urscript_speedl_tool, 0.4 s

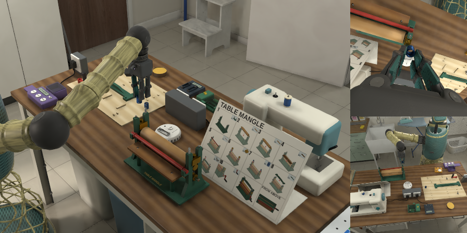R -137 903 1468, 0 100 0, -67 0 74, 21. Base. Camera 1204, -1 57 82, 100 1 0

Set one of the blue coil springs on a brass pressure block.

speedl(in_tool([0.003, -0.011, 0.037, -0.01, 0.01, -0.02]), a=5)
rq_move(225)
set_base([0.000, 0.000, 0.000])
